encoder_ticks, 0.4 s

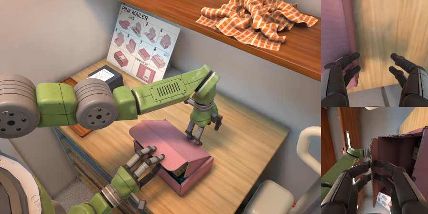R joints -59 -27 11 97 53 79 82, 434 -42 968, 98 -9 17, 17 -1 -99, 0, tips 18 -8 146, 18 4 145, -18 5 145, -18 -8 146. L joints -24 50 8 33 150 99 -12, 659 -62 885, 13 -6 -99, 99 -9 14, 71, tips 18 45 146, 18 -42 146, -18 -43 146, -18 45 147. Torso joints 745. Base. Camera 147 -325 1580, 51 48 -71, 68 -73 0
1373,1742,2175,3147,2647,2951,2980,0,18,-8,146,18,4,145,-18,5,145,-18,-8,146,1774,2616,2140,2424,3752,3177,1916,71,18,45,146,18,-42,146,-18,-43,146,-18,45,147,745,0,0,2048

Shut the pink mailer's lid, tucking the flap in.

1426,1779,2158,3095,2633,2902,3047,0,18,18,129,18,-28,121,-18,-30,120,-18,30,119,1774,2620,2135,2420,3755,3173,1919,80,18,45,146,18,-51,146,-18,-47,146,-18,46,146,745,0,0,2048
